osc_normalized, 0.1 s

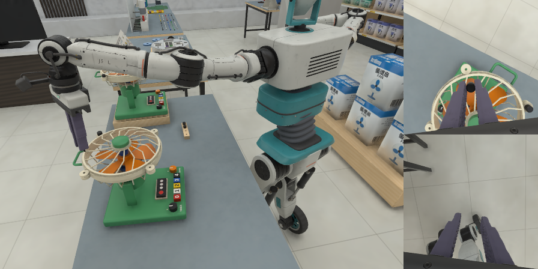R 352 -285 211, 0 0 -100, -55 -83 0, 38. L 70 829 338, -3 10 -99, 96 27 0, 16. Base. Camera -579 794 756, 71 -39 -59, -50 -86 -2

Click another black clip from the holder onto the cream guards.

[0.000, 0.000, 0.000, 0.000, 0.000, 0.000, 0.41, -0.029, 0.034, -0.066, 0.005, -0.001, 0.036, 0.99, 0.000, 0.000, 0.000]
